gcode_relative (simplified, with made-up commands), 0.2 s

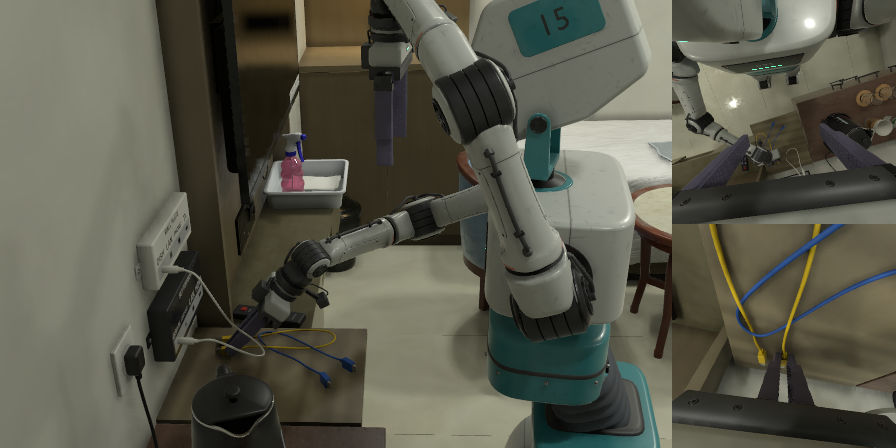R 658 -68 17, 64 19 -75, -28 96 0, 12. L 304 29 509, 0 0 -100, 0 100 0, 128. Base. Camera 108 1191 909, 22 -88 -42, -97 -23 -4

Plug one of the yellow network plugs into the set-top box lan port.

T1 G91 G1 X-2.2 Y0.3 Z23.8 A2.2 B0.6 C-0.1 S0.0
